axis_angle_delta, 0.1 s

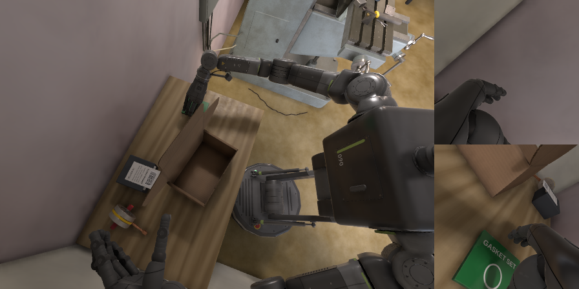R 532 -366 37, 19 -3 -98, 24 97 2, 96, tips 15 -15 121, 21 109 123, 4 109 124, -13 110 120, -28 107 101. L 600 154 501, 26 -97 -3, -95 -26 15, 96, tips 15 12 123, 21 -106 124, 4 -106 125, -13 -107 122, -28 -104 102. Base. Camera 493 125 869, -8 -33 -94, -99 -4 10

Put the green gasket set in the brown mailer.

right position: 0.1 0.0 -0.6; thumb: 0.0 0.0 0.0; index: 0.1 0.0 -0.1; middle: 0.0 0.0 0.0; little: 0.0 0.1 -0.1
left position: 0.0 0.0 0.0
